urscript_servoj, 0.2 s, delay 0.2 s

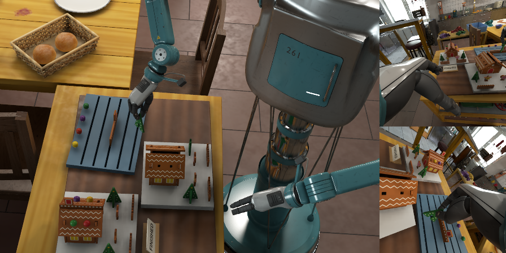R joints 29 85 -75 119 6 -47 100, 336 -430 168, 2 -1 -100, 94 -35 2, 0, tips 15 39 123, 16 55 125, 7 45 63. L joints 61 31 -77 78 94 -41 3, 498 45 242, -30 -40 -87, -79 61 -1, 96, tips 15 12 123, 21 -106 124, 4 -106 125. Torso joints 442. Base. Camera 1497 279 1624, -61 -28 -74, -49 87 8
servoj([0.4980, 1.4817, -1.3128, 2.0814, 0.0983, -0.8192, 1.7443]) # right
rq_move(255) # right
set_thumb([0.015, 0.039, 0.123]) # right
set_index([0.016, 0.055, 0.125]) # right
set_middle([0.007, 0.045, 0.063]) # right
servoj([1.0730, 0.5450, -1.3369, 1.3571, 1.6361, -0.7213, 0.0459]) # left
rq_move(0) # left
set_thumb([0.015, 0.012, 0.123]) # left
set_index([0.021, -0.106, 0.124]) # left
set_middle([0.004, -0.106, 0.125]) # left
set_torso([0.442])
set_base([0.000, 0.000, 0.0000])

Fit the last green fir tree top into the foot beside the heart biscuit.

servoj([0.4560, 1.5057, -1.3439, 2.1762, -0.0472, -0.6351, 1.5394]) # right
set_thumb([0.016, 0.047, 0.121]) # right
set_index([0.018, 0.047, 0.122]) # right
set_middle([0.007, 0.045, 0.062]) # right
set_base([0.000, 0.000, -0.0001])
